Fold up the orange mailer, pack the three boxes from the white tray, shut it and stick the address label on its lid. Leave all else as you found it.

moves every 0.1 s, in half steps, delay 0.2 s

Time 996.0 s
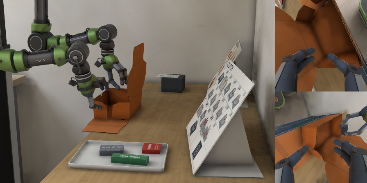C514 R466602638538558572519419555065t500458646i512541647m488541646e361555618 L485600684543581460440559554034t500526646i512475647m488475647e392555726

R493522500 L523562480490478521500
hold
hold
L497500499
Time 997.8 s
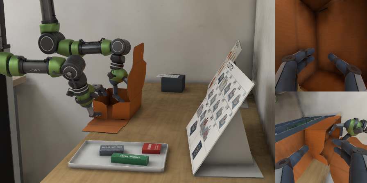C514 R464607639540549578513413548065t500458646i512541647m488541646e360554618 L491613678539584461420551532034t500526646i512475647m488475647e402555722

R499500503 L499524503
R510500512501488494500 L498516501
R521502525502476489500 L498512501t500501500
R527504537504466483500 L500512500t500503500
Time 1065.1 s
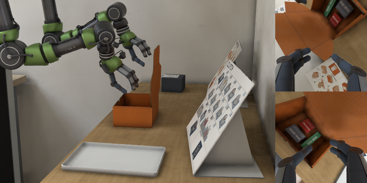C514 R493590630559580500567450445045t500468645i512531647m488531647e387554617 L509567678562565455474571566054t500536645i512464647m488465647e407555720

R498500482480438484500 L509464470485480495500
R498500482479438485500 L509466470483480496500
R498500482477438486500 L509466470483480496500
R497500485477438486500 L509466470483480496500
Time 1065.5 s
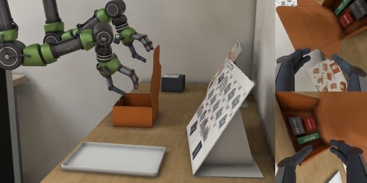C514 R493590627564576514576439478045t500468645i512531647m488531647e386554616 L511561673568559458468577556054t500536645i512464647m488465647e409554718

R497498485476438489500 L509466470483480496500
R497498485477438491500 L509466470483480496500
R496496483477436494500 L511466469483480496500
R496498483476436496500 L512464471483480496500
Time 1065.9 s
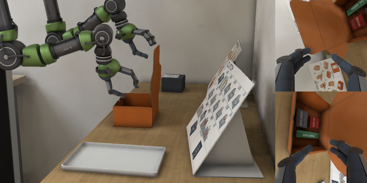C514 R493590625563574525574433509045t500468645i512531647m488531647e386554616 L513556669574555460464581546054t500536645i512464647m488465647e411554717

R496498483476436496500 L512466471483480496500
R496498483476436499500 L512466471483480496500
R496496483478436500500 L512466471483480496500
R496496483478436500500 L511464469482480498500
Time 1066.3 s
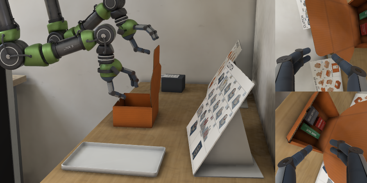C514 R493590623554576537562435543045t500468645i512531647m488531647e389554615 L515550664579550464461586534054t500536645i512464647m488465647e414553714

R496496483479436497500 L511464469482480498500
R497496485480436494500 L513462468483480499500
R497498485480436494500 L511464469484480498500
R496498486482436495500 L512462471484480498500
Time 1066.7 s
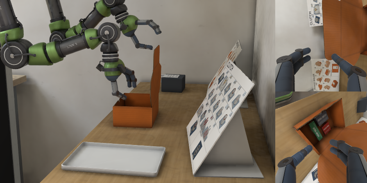C514 R492589620537581545537442573045t500468645i512531647m488531647e394553614 L518544658584545470459589518054t500536645i512464647m488465647e419551710

R497498488485446495500 L508470476487482499500
L506480484490490499500
hold
R498498501497496499500
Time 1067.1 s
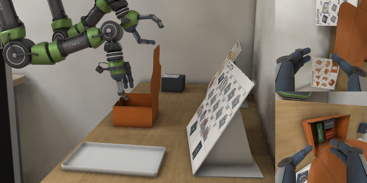C514 R492589617524585548508449586045t500468645i512531647m488531647e396552614 L521538653588542476458591506054t500536645i512464647m488465647e422550706

hold
hold
L497498502
R498490501e502490499 L497488502e502490499
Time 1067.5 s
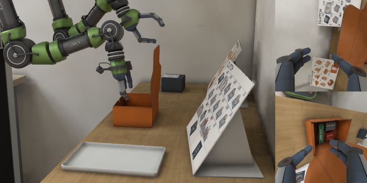C514 R492589617522585547504451587045t500468645i512531647m488531647e396552614 L521538653588542476458591505054t500536645i512464647m488465647e422550706

R498474501e502474499 L498474501e502474499
R498458501e502460499 L498458501e502460499
R497456502e502456499 L498456501e502456499
R497468502e502466499 L497468502e500466500
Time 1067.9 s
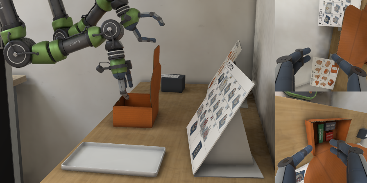C514 R492587617522585547504451587045t500468645i512531647m488531647e396549614 L521535653588542476458591505054t500536645i512464647m488465647e423547706

hold
hold
hold
R500504500i500499500m500499500 L498504501501500502500
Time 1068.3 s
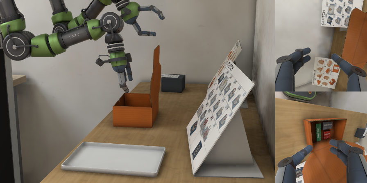C514 R492582617522585547504451587045t500468645i512531647m488531647e396545614 L521531653588541476458591505054t500536645i512464647m488465647e422543706

R500536500t500501500 L493536500503498508500
R500572500t500504499i500496499m500496499 L488570500505498516500
R498594501t500501500i500499500m500499500 L494592502509498521500
R498590501t500503499i500497499m500497499 L503588501511498521500
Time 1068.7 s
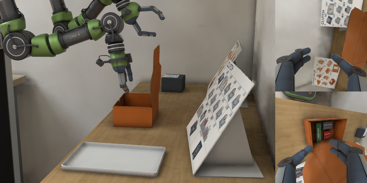C514 R492584617522585547504451587045t500468645i512530647m488530647e396545614 L521532653587543476457590505054t500536645i512464647m488465647e422543706

R497562499t500502500i500498500m500498500 L507560500510498515500
L504530499
Rt500505500i500496500m500496500
R497500502t500500501i500500501m500499500 L497500502
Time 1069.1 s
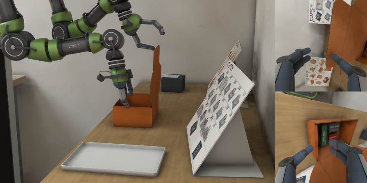C514 R492599617522585547504451587038t500472645i512527646m488527646e394545614 L521547653582554480447584510055t500536645i512464647m488465647e422543706

Rt500503500i500497500m500497500 L497498502
Rt500498500i500501500m500501500
Rt500499500
R498502501 L498502501
